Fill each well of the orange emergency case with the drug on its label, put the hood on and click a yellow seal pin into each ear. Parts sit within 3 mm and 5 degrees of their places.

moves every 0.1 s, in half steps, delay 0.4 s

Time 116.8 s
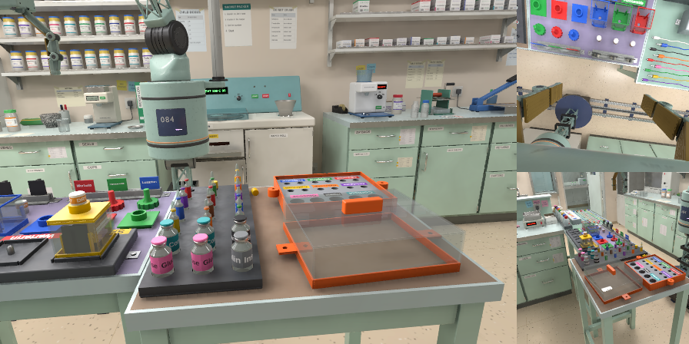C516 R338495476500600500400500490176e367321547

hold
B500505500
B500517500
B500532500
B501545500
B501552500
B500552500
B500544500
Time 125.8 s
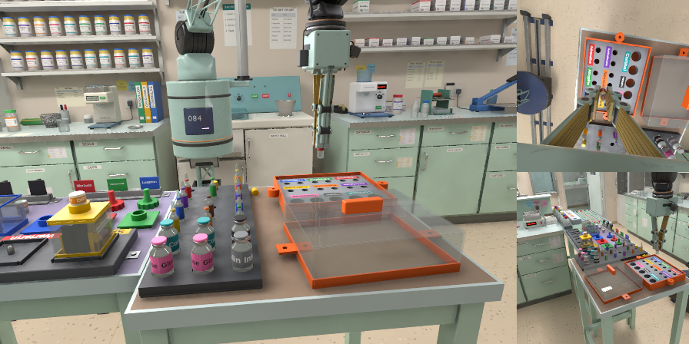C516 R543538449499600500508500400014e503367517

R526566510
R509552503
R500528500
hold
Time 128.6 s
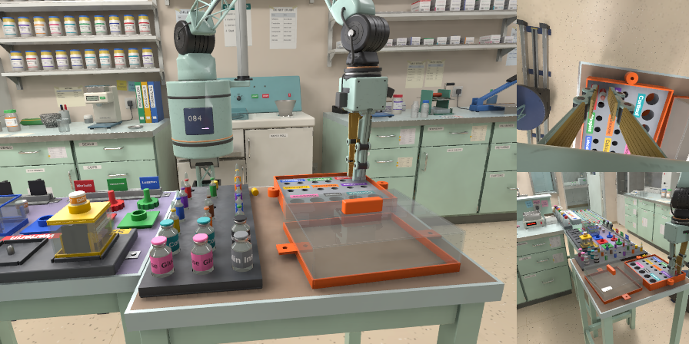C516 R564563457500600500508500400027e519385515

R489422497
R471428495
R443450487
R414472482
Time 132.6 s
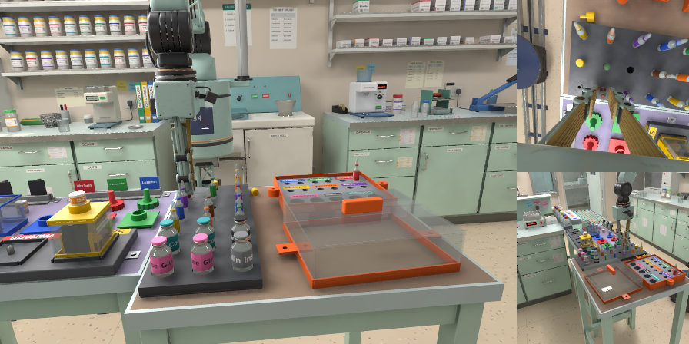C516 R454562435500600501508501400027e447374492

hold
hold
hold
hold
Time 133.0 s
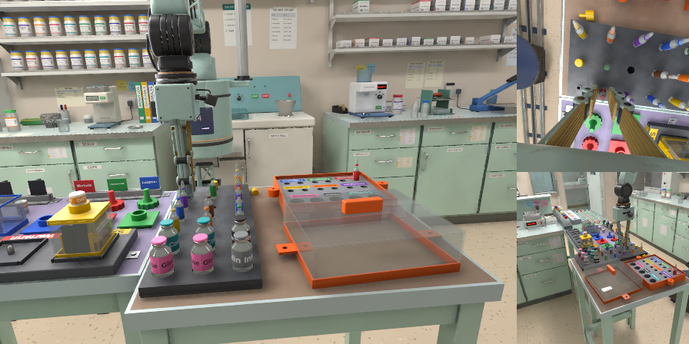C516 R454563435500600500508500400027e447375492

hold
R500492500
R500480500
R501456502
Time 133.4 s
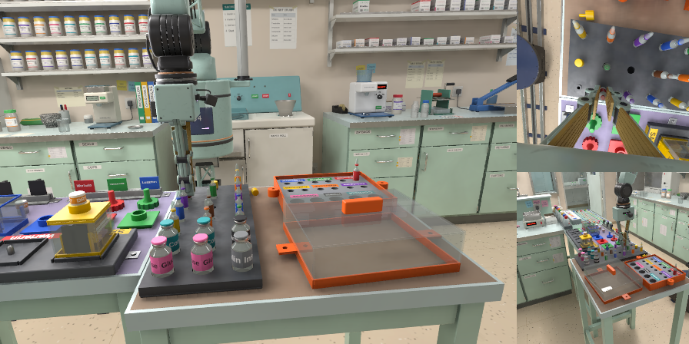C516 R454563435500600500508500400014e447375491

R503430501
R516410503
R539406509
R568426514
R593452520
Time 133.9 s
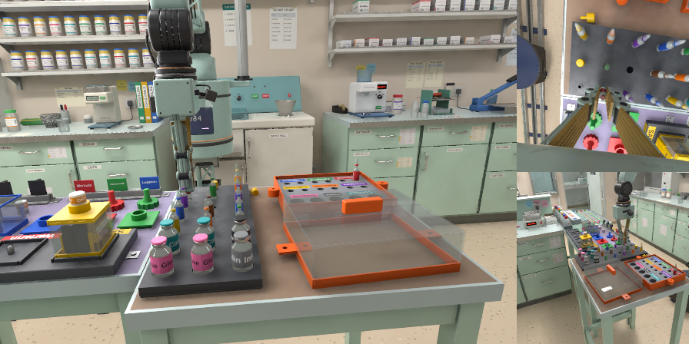C516 R454559436500600500508500400014e447371493

R609476524
R614492526
R614500526
R613502524
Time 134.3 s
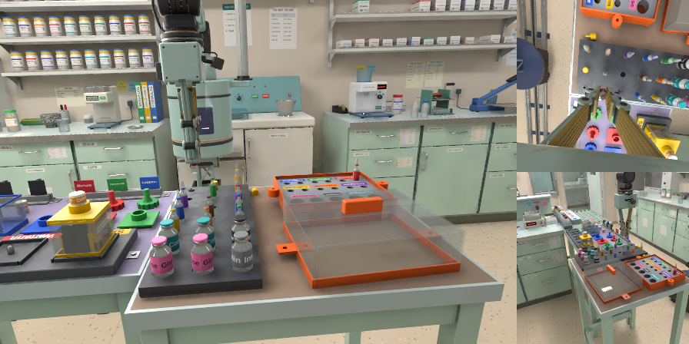C516 R461541437500600499508499400014e450359503

R615502524
R615500524
R616502526
R614502526
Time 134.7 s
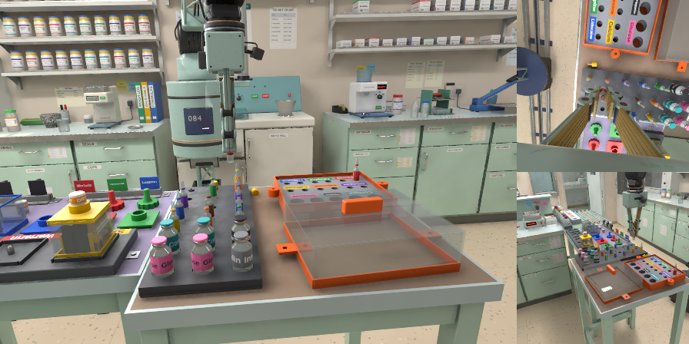C516 R484538442499600500508500400014e466357508

R613500524
R613500524
R613500524
R613502524
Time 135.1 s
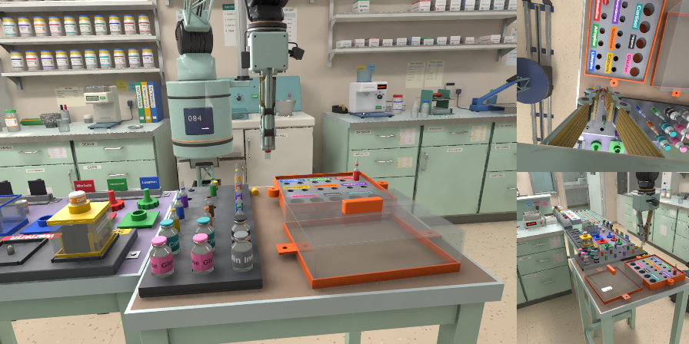C516 R507538447499600500508500400014e480359511

R611510523
R606526522
R586548518
R554572512
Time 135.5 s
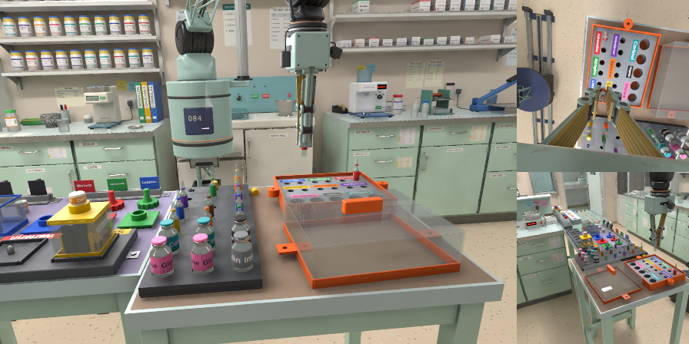C516 R531538451499600500508500400014e495362516

R525572505
R506556500
R498530501
R497512499497500499500
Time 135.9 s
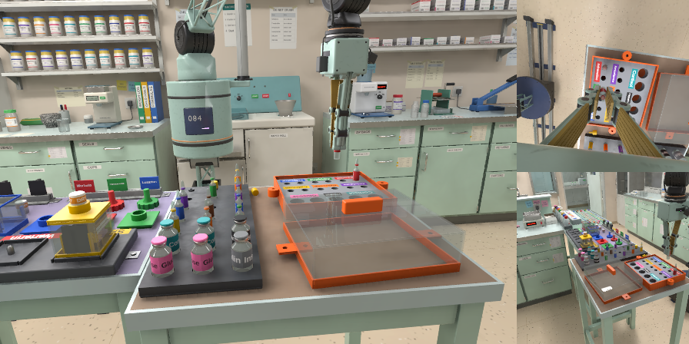C516 R553545456498600501508501400014e511373518

hold
hold
hold
R500508500
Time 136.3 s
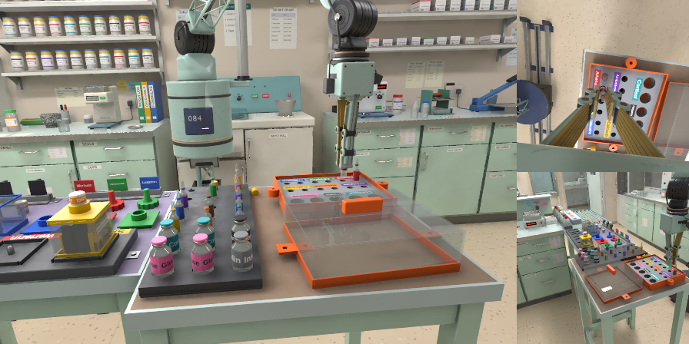C516 R555554457500600500508500400014e512377516

R498516501
R498526501
R498530501
R500530500
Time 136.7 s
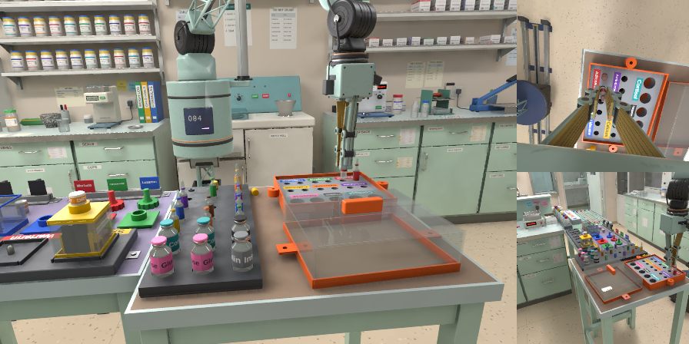C516 R555555456500600500508500400014e513378516

R500522500
R500510500
hold
hold
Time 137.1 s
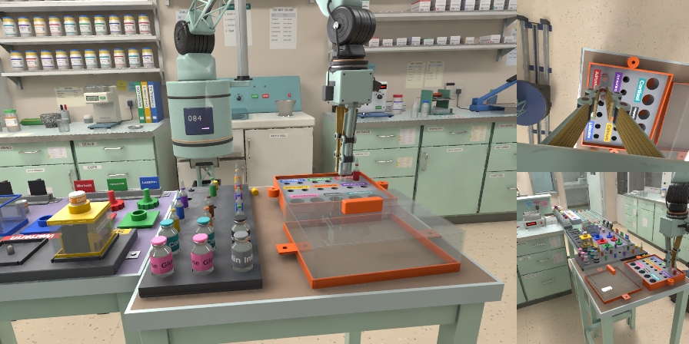C516 R555560457499600500508500400014e514382514

hold
R500500500500500500512
hold
hold
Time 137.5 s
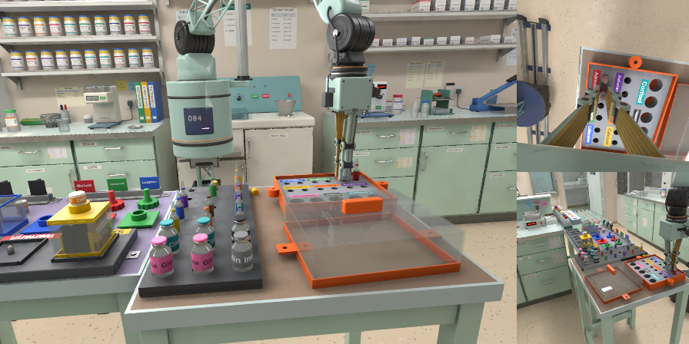C516 R555562457500600500508500400014e514382513

hold
hold
hold
R500494500
R500482500
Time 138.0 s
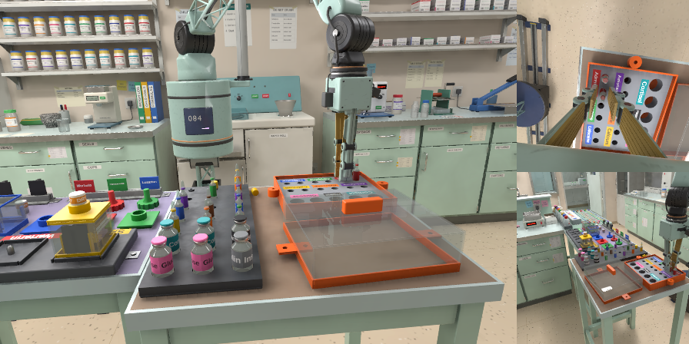C516 R555562457500600500508500400027e514382513

R500460500
R502434499
R491424497
R470430493
R441452486
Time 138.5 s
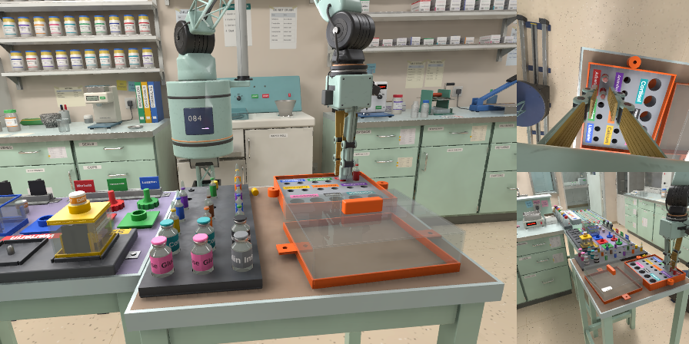C516 R555560457500600500508500400027e514381514

R415474479
R395492475
R390500473
R388502473
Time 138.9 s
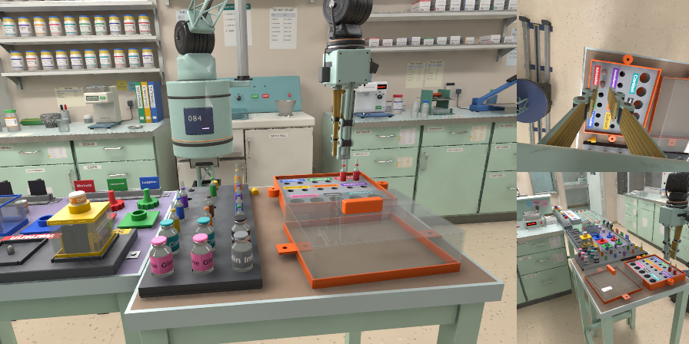C516 R551546456500600499509499400027e509371518

R390504473
R391504474
R391502474
R390502473
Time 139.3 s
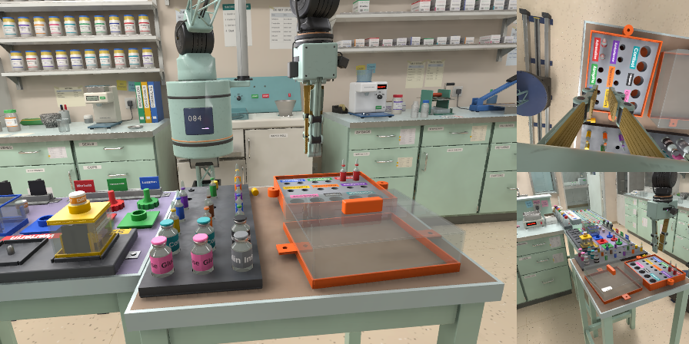C516 R527544450501600499509499400027e493365513

R390502473
R390502473
R389502475
R395504475
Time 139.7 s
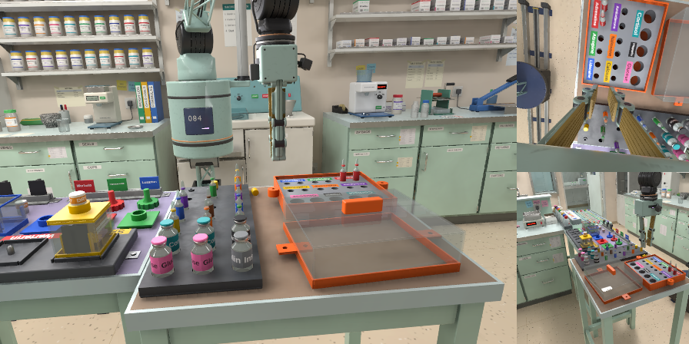C516 R505545445501600500509499400027e479363508

R404504476
R422502481
R447502486
R472500492
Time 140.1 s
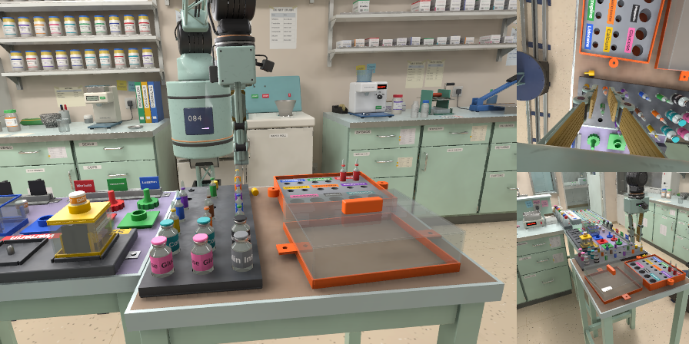C516 R482545440501600500509500400027e464362503

R491500497
hold
hold
hold
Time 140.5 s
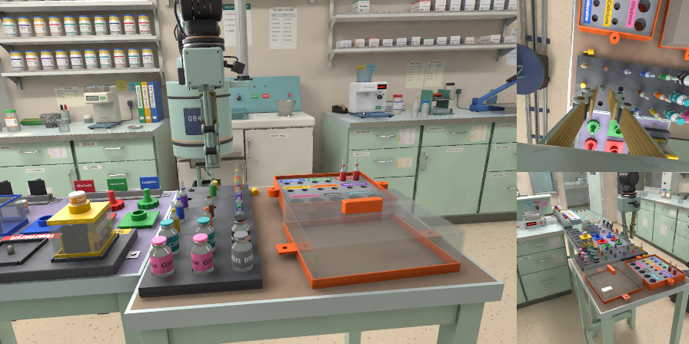C516 R470545437501600500508500400027e457363501

R500510500
R500520500
R500540500
R500552500
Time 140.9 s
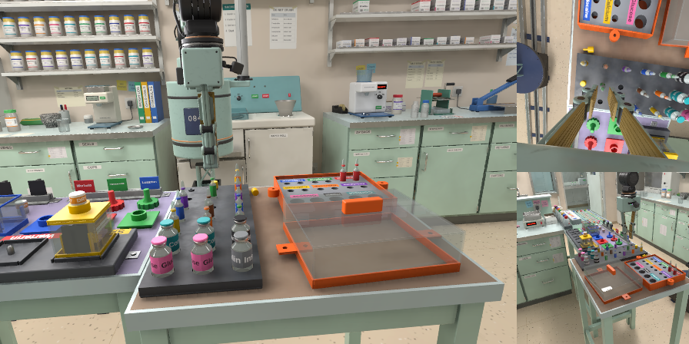C516 R470545437500600500509500400027e457363501

R498560501
R498560501
R500544500
R500530500
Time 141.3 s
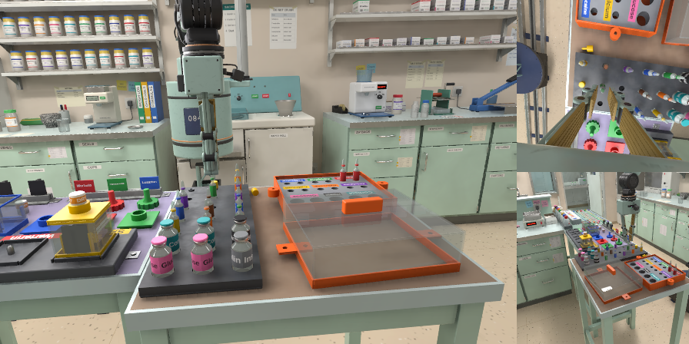C516 R470551437500600500508500400027e457365499

R500514500
hold
hold
R501498502500500500484
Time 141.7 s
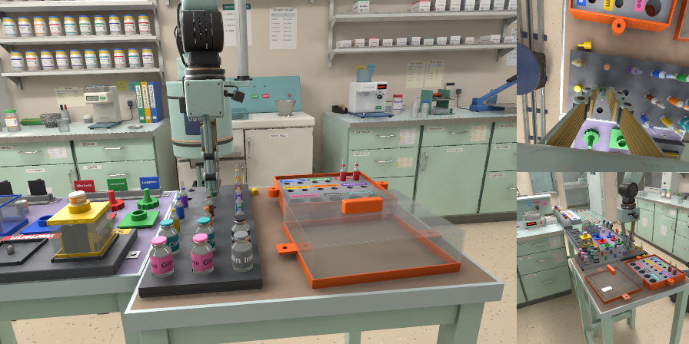C516 R470562437500600500508500400027e458374494

hold
R500500500
hold
hold
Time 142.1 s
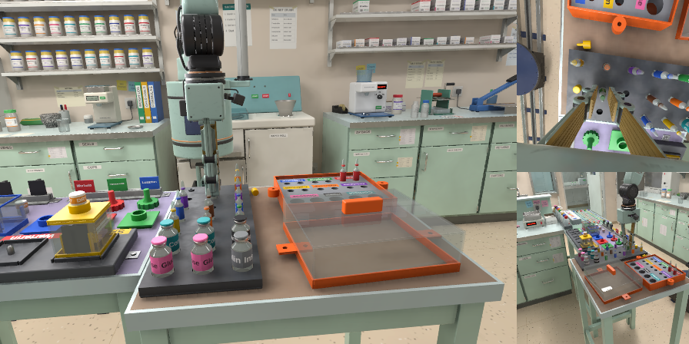C516 R470563437500600500508500400027e458375493

hold
R500498500
R500488500
R500472500
R500444500
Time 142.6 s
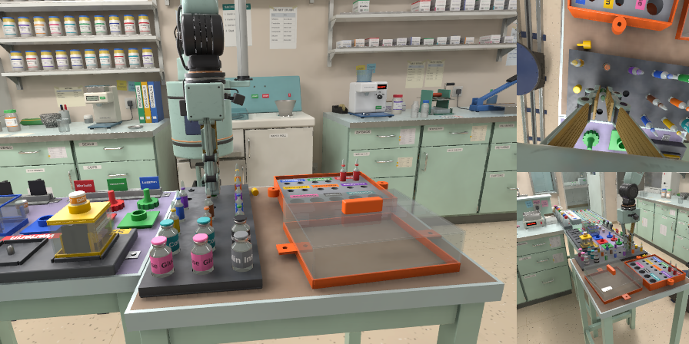C516 R470563437500600500508500400014e458375493

R506420500
R525406507
R550412513
R580436520
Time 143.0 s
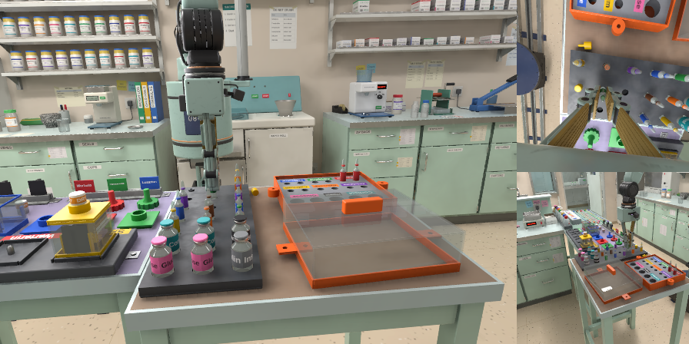C516 R470559437500600499508499400014e458373494

R599462527
R610486529
R612498529
R612502529
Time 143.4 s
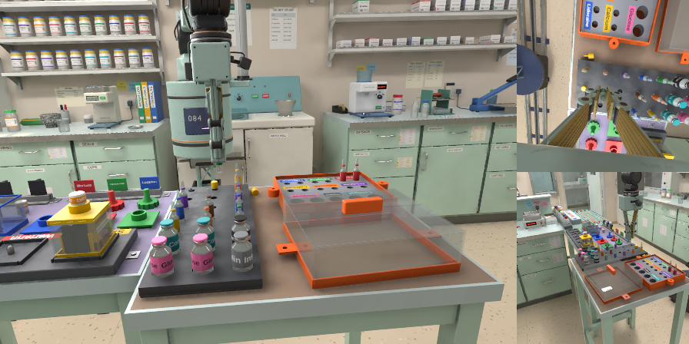C516 R476541438500600499508499400014e459361503

R612502529
R612500529
R612500529
R610500529
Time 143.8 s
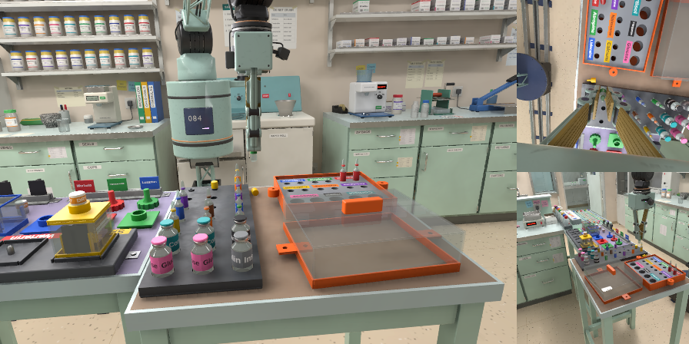C516 R498538444498600499508500400014e473358509

R609504530
R605520527
R594538524
R566562516
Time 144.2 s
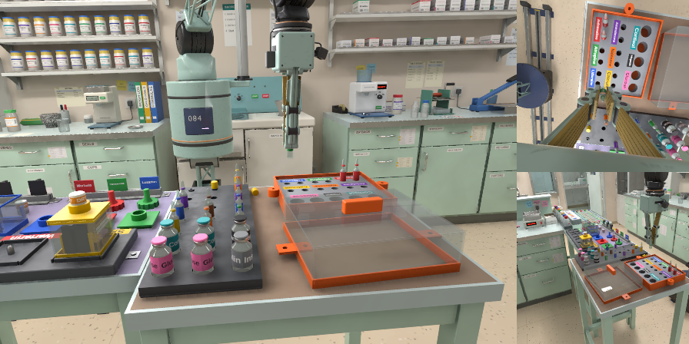C516 R521538450498600500508500400014e488360514

R537572511
R514566504
R503544501
R497518499
